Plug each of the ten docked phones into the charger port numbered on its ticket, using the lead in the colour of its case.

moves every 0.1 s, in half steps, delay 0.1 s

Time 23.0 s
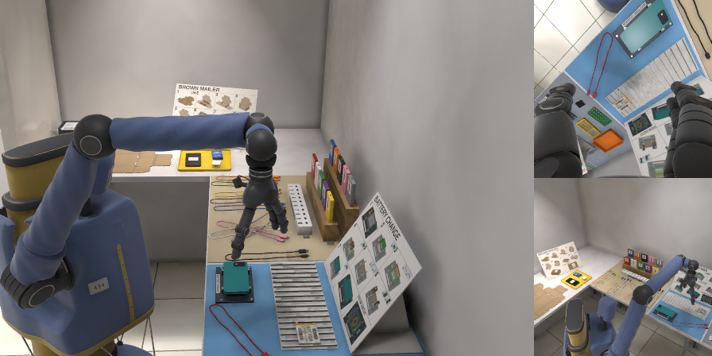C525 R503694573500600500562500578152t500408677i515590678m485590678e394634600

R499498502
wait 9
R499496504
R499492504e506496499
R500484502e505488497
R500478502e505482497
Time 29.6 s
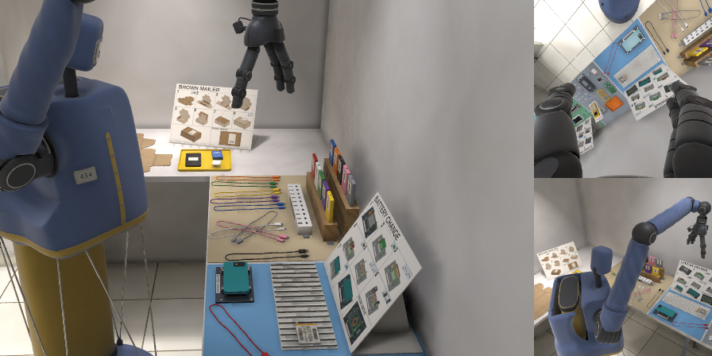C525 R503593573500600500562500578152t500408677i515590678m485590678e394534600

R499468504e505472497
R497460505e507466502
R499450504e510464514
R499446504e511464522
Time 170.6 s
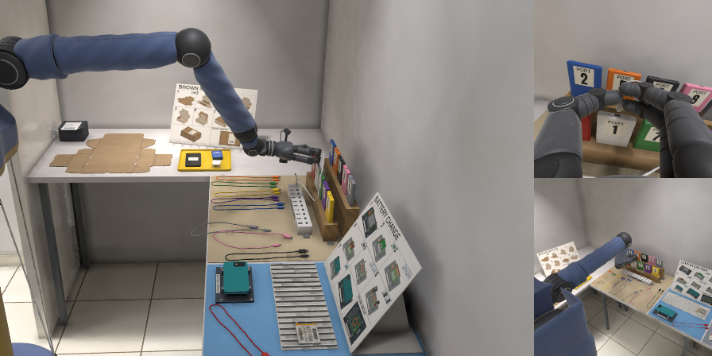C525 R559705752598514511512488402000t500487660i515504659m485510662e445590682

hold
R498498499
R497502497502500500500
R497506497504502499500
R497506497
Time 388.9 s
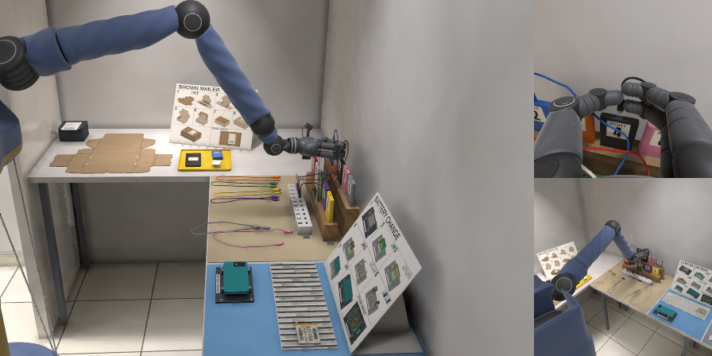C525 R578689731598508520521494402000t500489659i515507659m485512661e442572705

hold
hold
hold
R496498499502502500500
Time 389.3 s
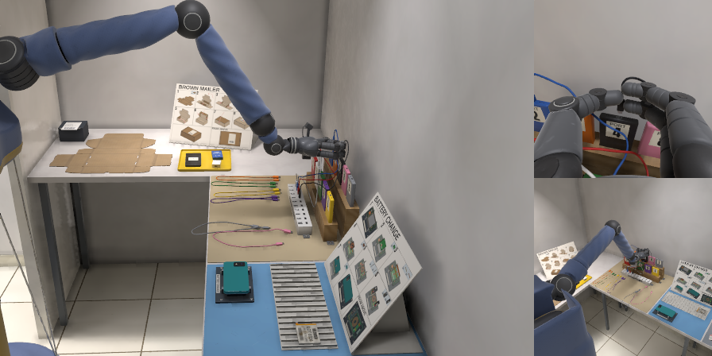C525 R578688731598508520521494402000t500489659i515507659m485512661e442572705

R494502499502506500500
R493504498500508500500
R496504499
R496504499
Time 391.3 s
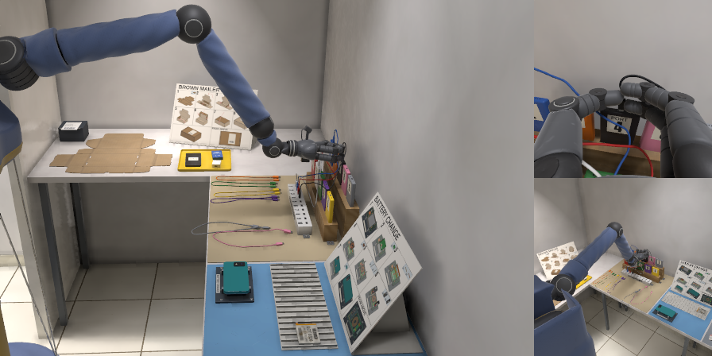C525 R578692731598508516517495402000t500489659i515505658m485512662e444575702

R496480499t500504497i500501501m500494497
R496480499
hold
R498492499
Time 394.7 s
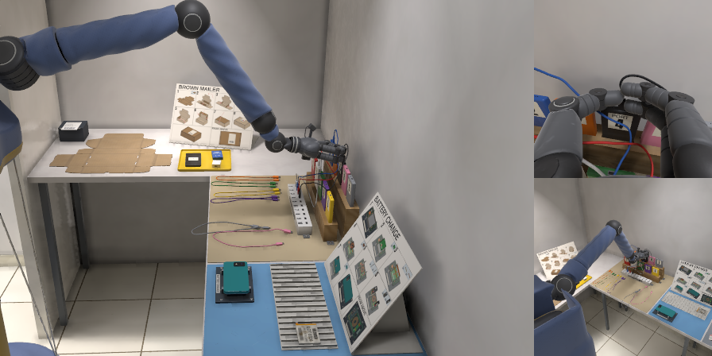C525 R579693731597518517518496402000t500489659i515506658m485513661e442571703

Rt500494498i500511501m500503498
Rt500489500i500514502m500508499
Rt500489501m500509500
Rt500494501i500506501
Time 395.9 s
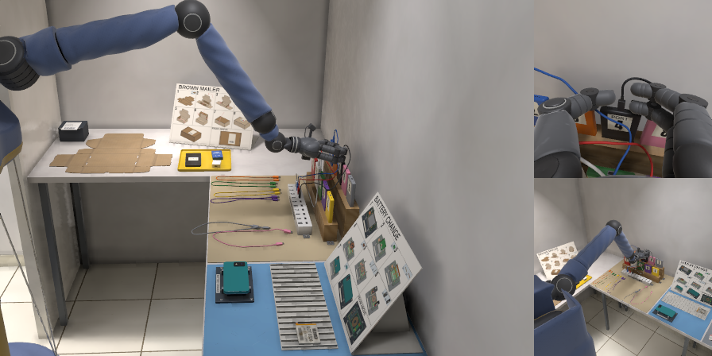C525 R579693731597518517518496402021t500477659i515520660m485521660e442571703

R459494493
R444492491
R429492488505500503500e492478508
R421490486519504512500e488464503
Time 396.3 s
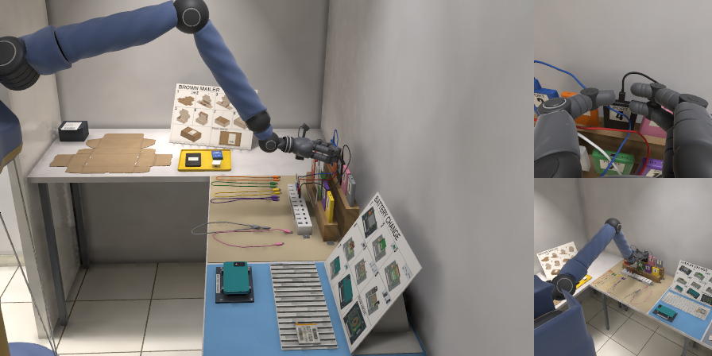C525 R572693730597518517518496402021t500477659i515520660m485521660e441567704

R417490487531508519500e488454482
R418490491537512524500e489452464
R423494496539514525500e492458450
R429496503542516527500
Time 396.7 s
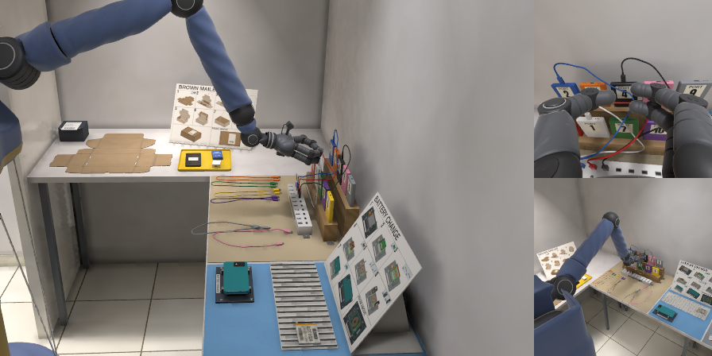C525 R554692727595527517512518402021t500477659i515520660m485521660e437554702

R434502508542516529500
R445508528544520528500
R457514552547526532500
R462520563547528534500
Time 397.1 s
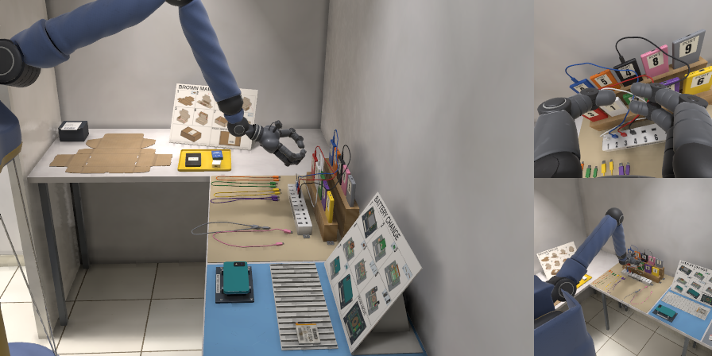C525 R540693730590541516494548412021t500478659i515520660m485521660e435546689

R466522572552536537500
R465524583558544544500e525562442
R464526589561552547500
R462528596561562549500
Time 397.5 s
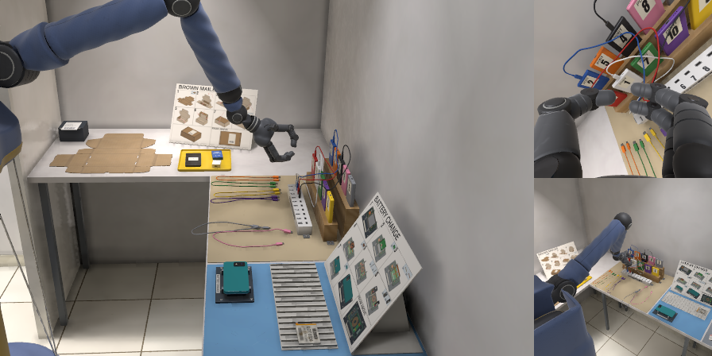C525 R532699746579560514456570444021t500478659i515520660m485521660e439553675

R463528593557568548500
R468524582547564542500
R472522573538560536500
R474518562530552532500
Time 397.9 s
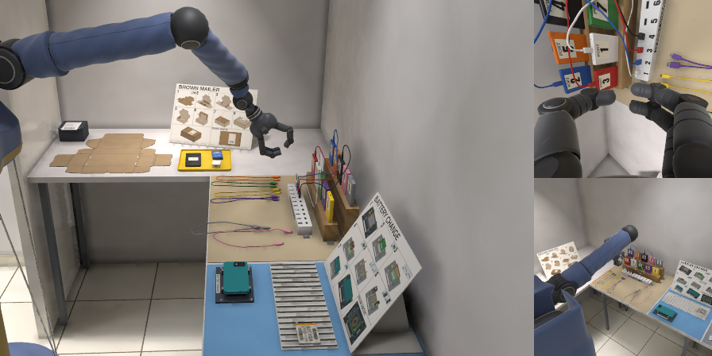C525 R524707766559580510419559503021t500478659i515520660m485521660e446576669

R479516548520542524500
R483512539515536519500
R484512535514536517500
R484512537512536518500
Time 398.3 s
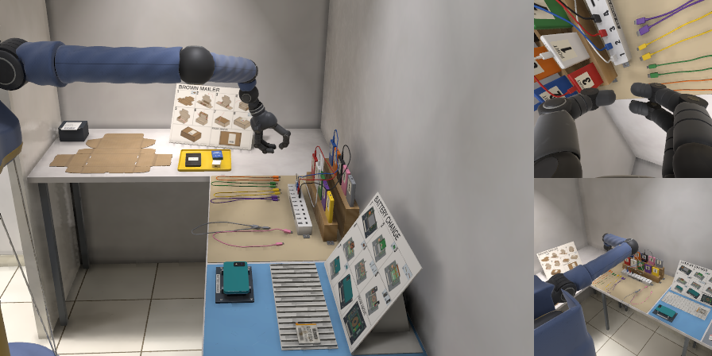C525 R519711778544589507417538541021t500478659i515520660m485521660e449604671

R484512535510532516500
R485512532507526513500
R488508526506524509500
R487506524504522509500e488548554
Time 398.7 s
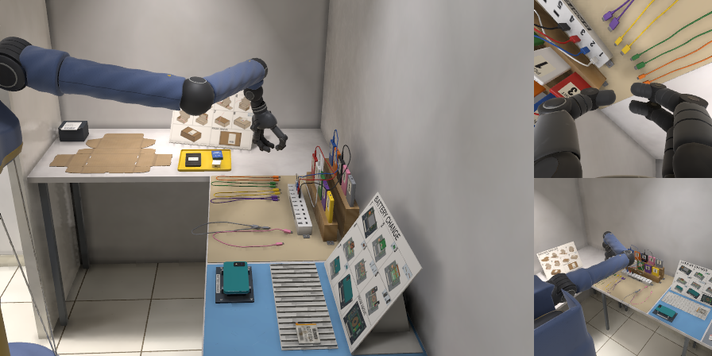C525 R516714785533594506425523562021t500478659i515520660m485521660e447628679

R487504524504522509500e491530558
R488506526504522509500e494510553
R489508523504522509500e497494548
R489506523504522509500e495496547
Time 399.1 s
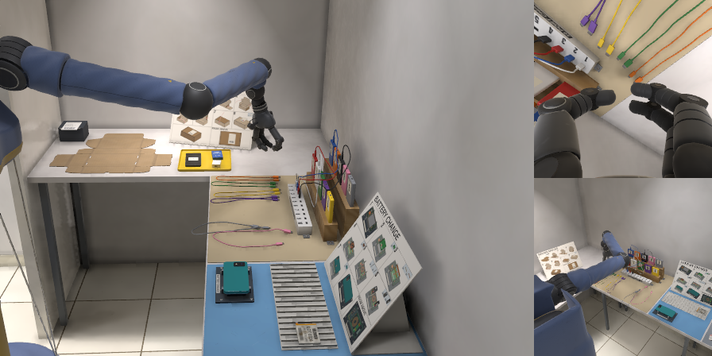C525 R513717792527596504435515575021t500478659i515520660m485521660e446633689

R487506524504522509500e495496547
R487516524505524511500e493502557
R488524526503528512500e489504564
R488530526503530514500e488502569
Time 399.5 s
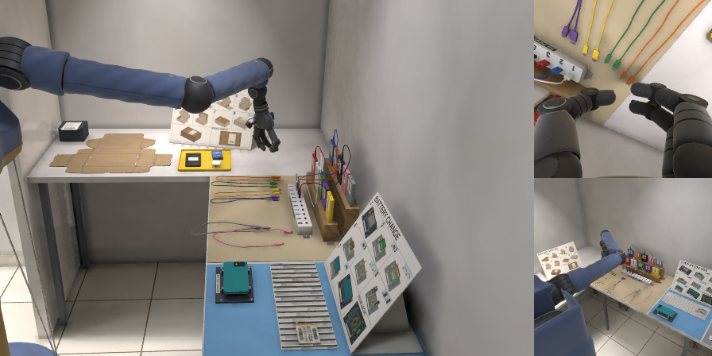C525 R511720797520598503449508585021t500478659i515520660m485521660e445631698

R488530528503530514500e484506572
R488530526503530512500e481514575
R488550517501534514500e475518582
R491574506500540516500e470514598
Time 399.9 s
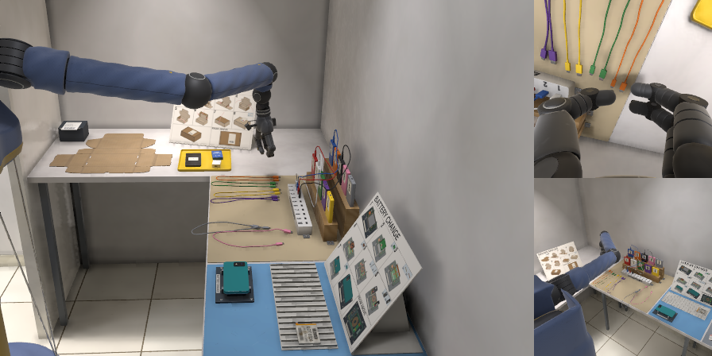C525 R509728804510599501469502595021t500478659i515520660m485521660e442632711

R497582503499538515500e462518606
R499574502499522506500
R495558497
R494530493
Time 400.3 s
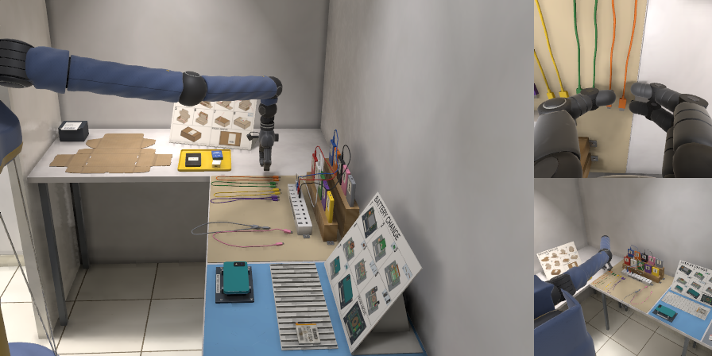C525 R508745805499600499493501600021t500478659i515520660m485521660e436635727

hold
hold
hold
R497498497501500496500
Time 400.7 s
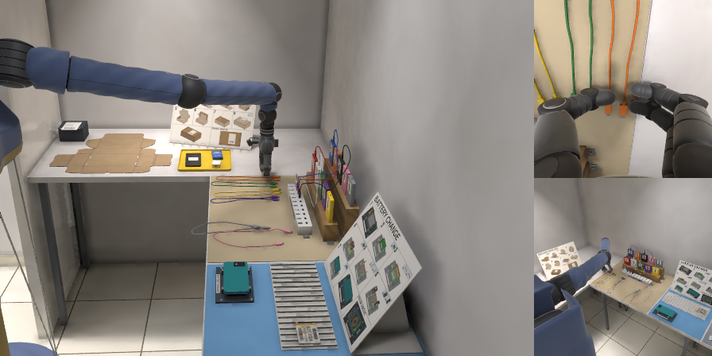C525 R508749805500600499493501600021t500478659i515520660m485521660e435637728

R504500491501500485500
R508498484500500473500
R510496481501498469500
R508496484503498468500
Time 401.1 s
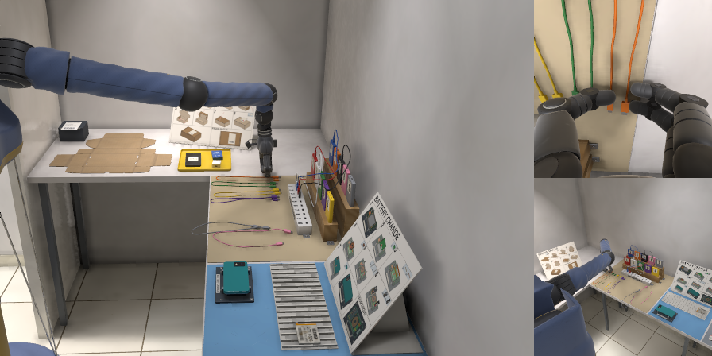C525 R510750804511599499493502600021t500478659i515520660m485521660e439637718

R511498485503500468500
R511500485500500467500
R511500485500498467500
R513500485501498469500
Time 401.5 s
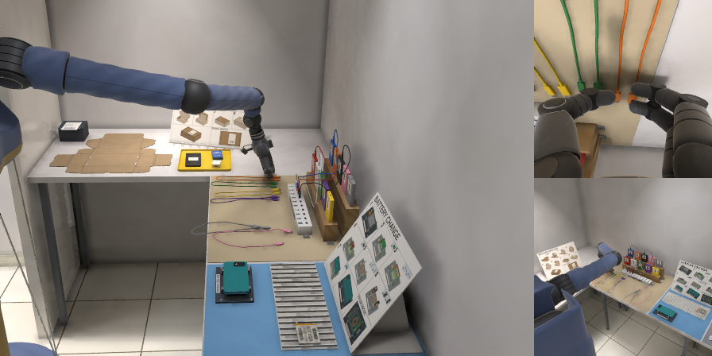C525 R513750801534594500493503600021t500478659i515520660m485521660e443635705

R516502482500500473500
R515504484501500479500
R508510490
R499512496
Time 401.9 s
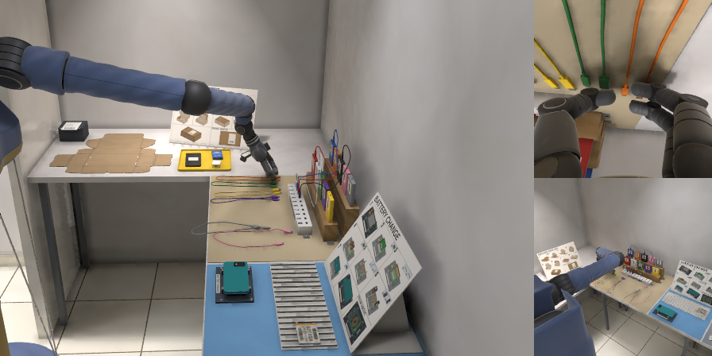C525 R518751798552585500493504600021t500478659i515520660m485521660e444635699

R497512497
R495510497
R497506497
R497504497i500501502
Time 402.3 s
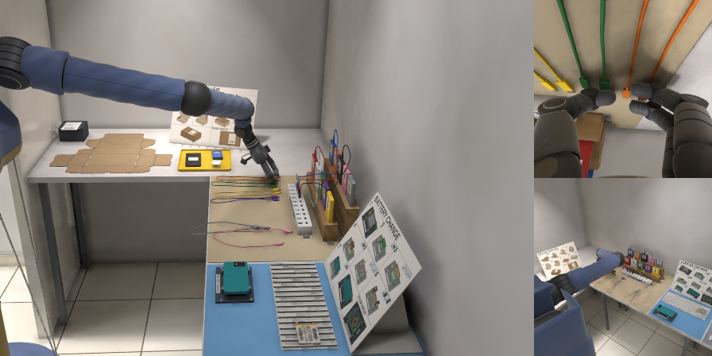C525 R518753797553585501493503600020t500478658i515520659m485521660e444635699

R497502497
Rt500500501i500502503
hold
hold
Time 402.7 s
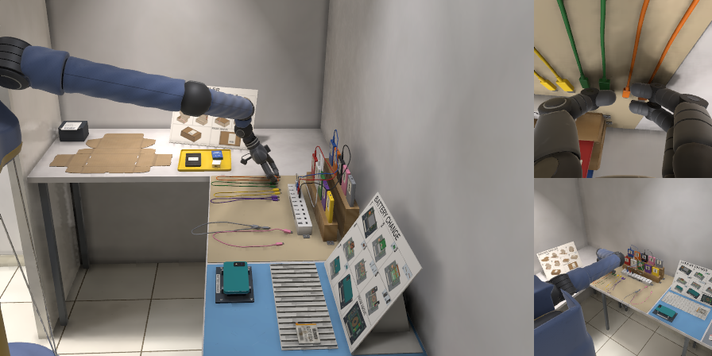C525 R518753797553585501493503600020t500478658i515520659m485521660e444635699

hold
R498498499i500503503
R496500501
R493502512
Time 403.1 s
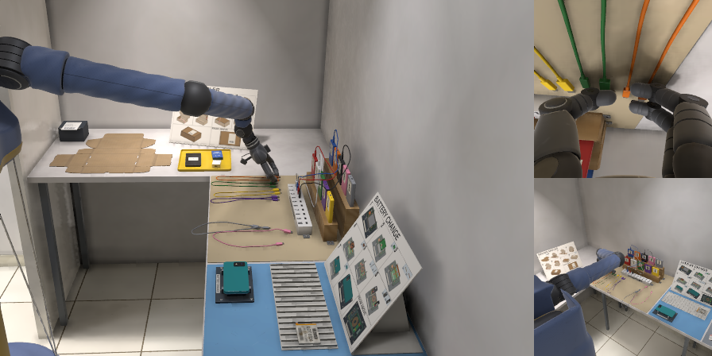C525 R518753797553585501493503600020t500478659i515520659m485521660e444635699

R487502522
R488502519i500505503
hold
R496500501i500507504
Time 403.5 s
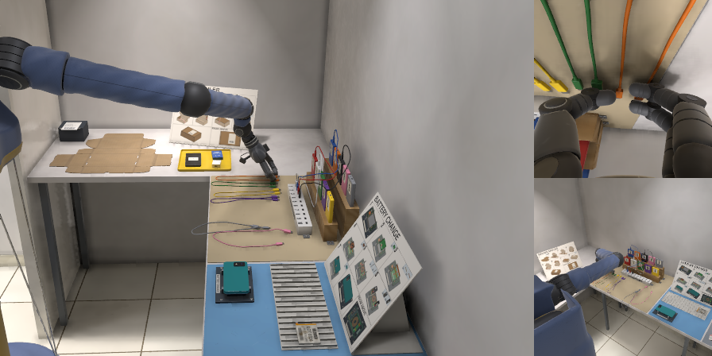C525 R517753801553585501493503600019t500478659i515518659m485521660e443637701

hold
Ri500508505
R496496499
R496476501i500509505
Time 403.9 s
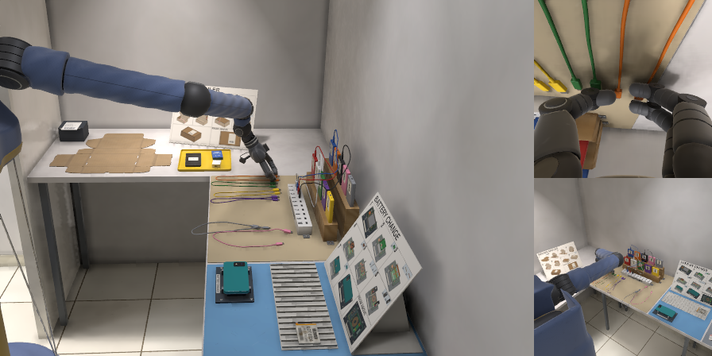C525 R517753801553585501493503600019t500478659i515518659m485521660e443637701

R495448503499502506500
R493418512502506526500i500501500
R488406517506512542500i500496497
R486422518504512540500i500495497
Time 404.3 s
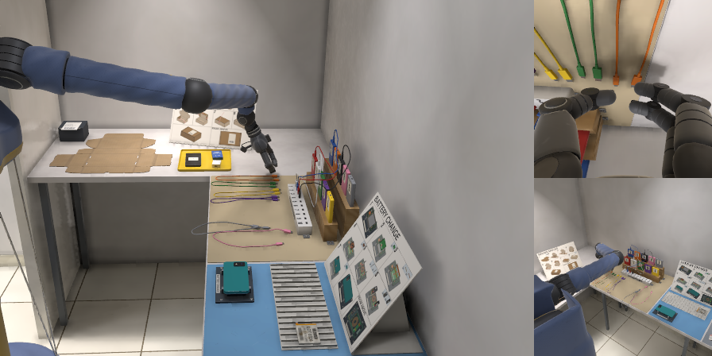C525 R516741803542591501495501600023t500478659i515525663m485521660e444633702

R489450513501508531500
R490464511502506524500i500498499
R492464508501506522500
R492464508501506522500
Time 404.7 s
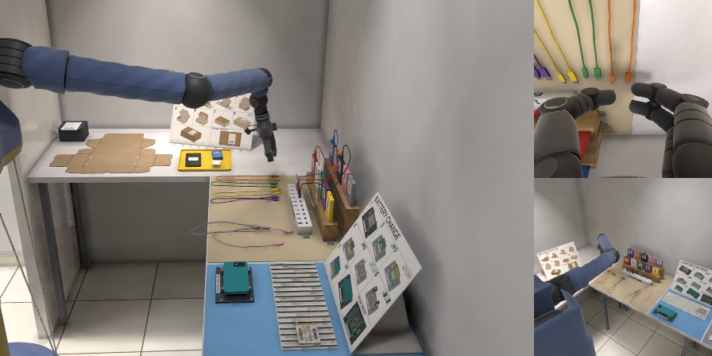C525 R513731806521598500501499600020t500478659i515521660m485521660e442631710

R488466509501506522500e479486583
R488464509500506516500e482468580
R488462509499504513500e482454570
R489462507498504511500e481454566
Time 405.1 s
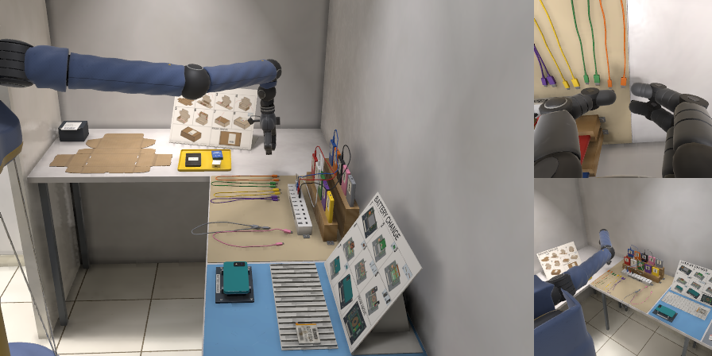C525 R511725809506600500506499600020t500478659i515521660m485521660e440627721

R491464506500504508500e481460566
R493470504499502506500e478474561
R494482499e481488548
hold
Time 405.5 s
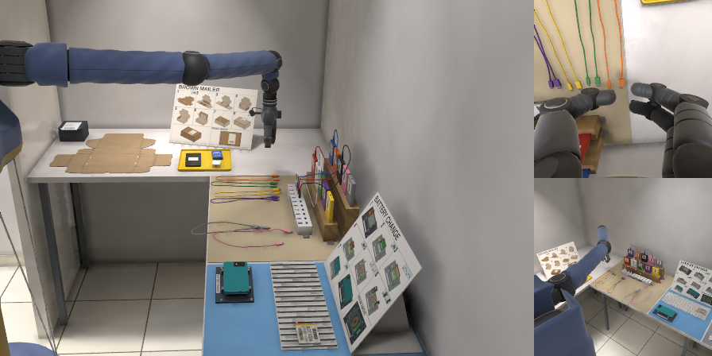C525 R510718810500600500508500600020t500478659i515521660m485521660e438617729

hold
hold
R495520497
R495544497e479522540
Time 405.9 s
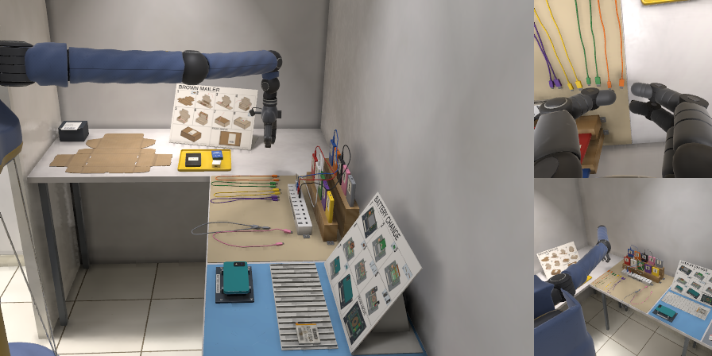C525 R511719810500600500508500600020t500478659i515521660m485521660e438616729

R493564498e480522544
R495574497502502500500e478528546
R497580495e472546552
R496582491e467560559
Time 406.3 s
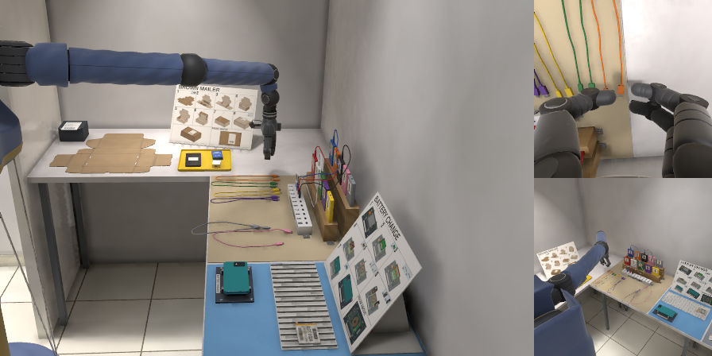C525 R511735810500600499509501600020t500478659i515521660m485521660e436620734

R492572494e463564560
R492554494e464556556
R492526494e474538543
R490504494500500500500e477518534
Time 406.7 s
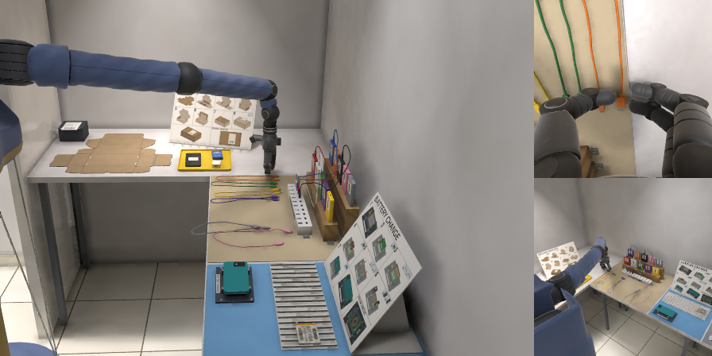C525 R511750810500600500509500600020t500478659i515521660m485521660e431629741

Re480512529
hold
hold
R492500492502500500500t500503499i500497500m500497500
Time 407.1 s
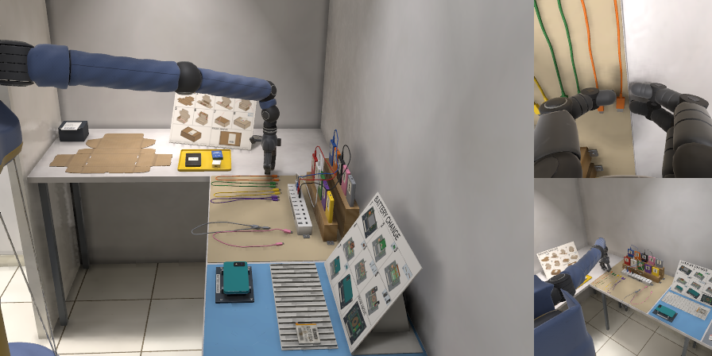C525 R511749810500600500508500600020t500478659i515521660m485521660e431629741

R500508490504500499500t500502498i500498499m500498499
R507516486506500499500t500502500i500497500m500497500
R500518492t500501499i500498499m500499499
R494516491t500501501i500499501m500499501
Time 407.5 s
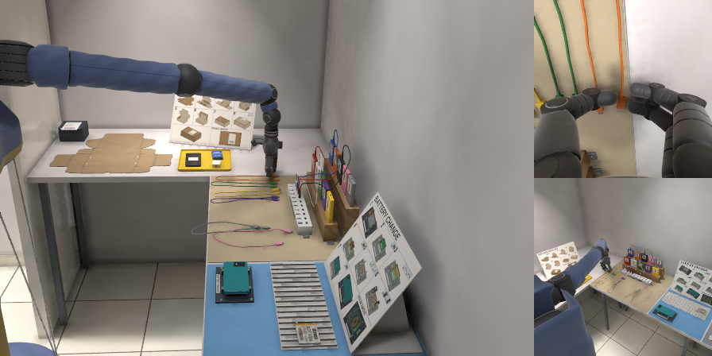C525 R513753809500600502508498600015t500480658i515518660m485518660e431631741

R490512494t500502499i500498499m500498499
R490508492t500499500i500500501m500501500
R488504493t500500501m500500501
Rm500500501
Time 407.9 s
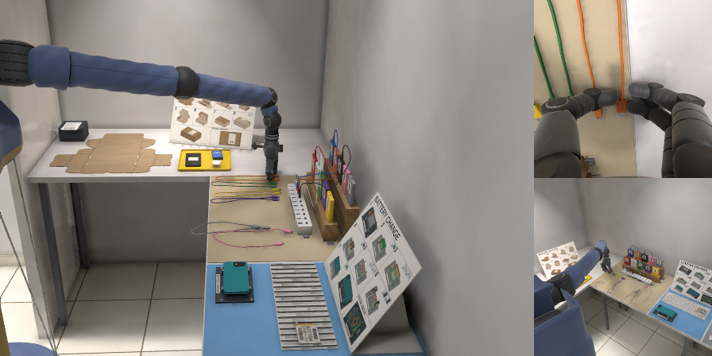C525 R513756810500600503508497600013t500482657i515517660m485518659e428634744

R487500491t500499502
hold
Rt500498502
hold
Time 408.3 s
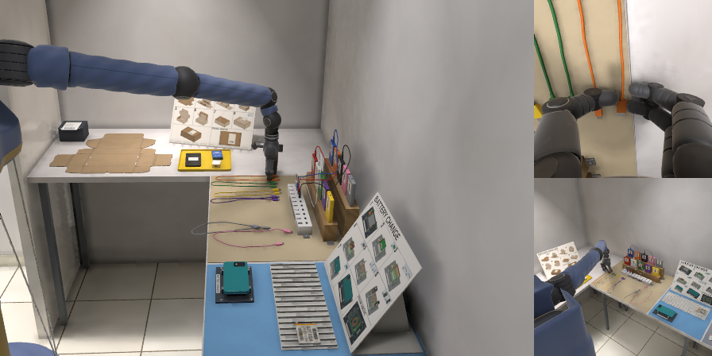C525 R513755810500600503508497600013t500482658i515517660m485517660e428634744

Rt500502502i500496500m500496500
R488500493t500503501i500495500m500495500
R488498493t500499501i500495500m500500501
R488498495i500495500m500501500
Ri500495500
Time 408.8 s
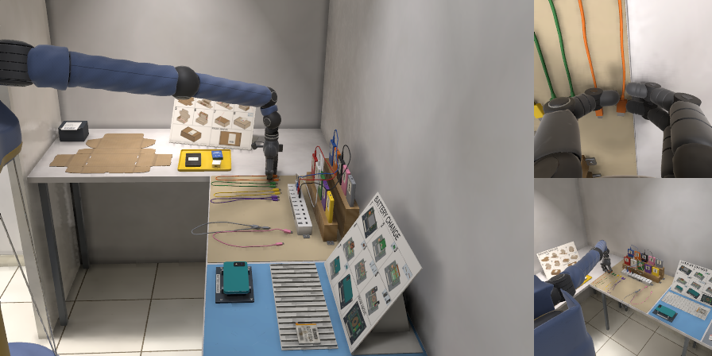C525 R513755809500600502508497600009t500483658i515513660m485516661e429634743

Ri500495500
R490496492i500495500
Ri500495500
Rt500501501i500500499m500499500
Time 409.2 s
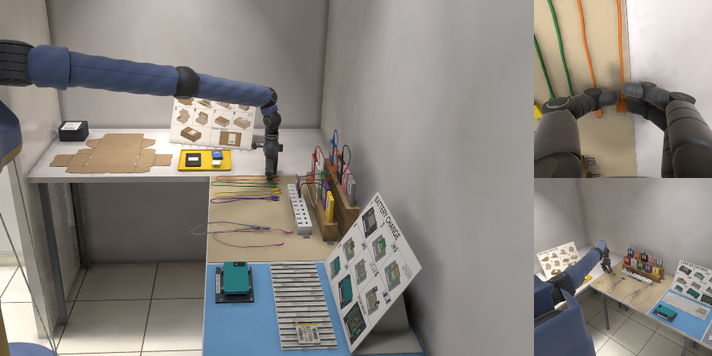C525 R513755810500600503508497600007t500482658i515507660m485517660e428634744

Rt500503499i500499499m500497499
Rt500506498i500498498m500495498
Rt500506497i500496498m500494497
Rt500504499i500498499m500496499
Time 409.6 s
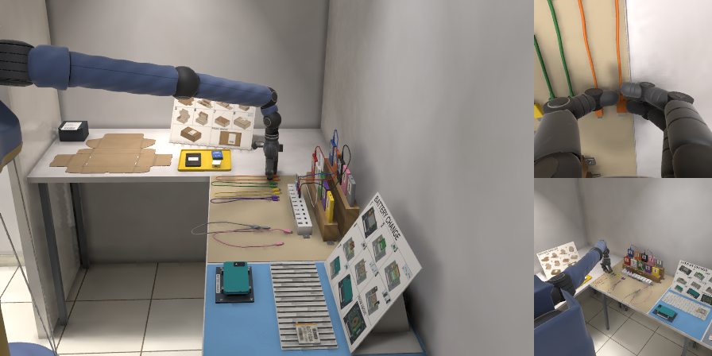C525 R513755810500600503508497600004t500484658i515505659m485515660e428634744

R487496491t500501500m500498499
Ri500500501m500498500
hold
R488498493m500497499
